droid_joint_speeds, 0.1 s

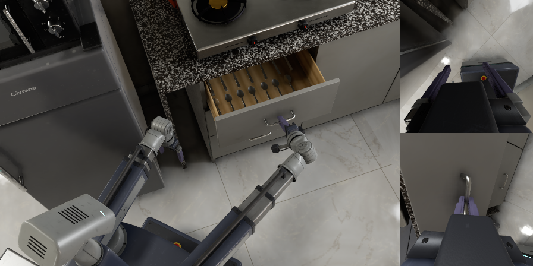R joints 16 86 86 56 -65 15, 745 -188 112, 61 61 -51, -35 -36 -86, 10. L joints 0 12 18 0 -90 0, 480 170 -6, 0 0 -100, 0 -100 0, 80. Torso joints 334. Camera -94 -434 1635, 38 29 -88, 46 -88 -9

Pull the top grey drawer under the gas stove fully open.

[0.38, -0.046, -0.047, 0.08, -0.32, -0.23, 1.00, 0.00, 0.000, 0.000, 0.00, 0.00, 0.00, 0.00, 0.000]
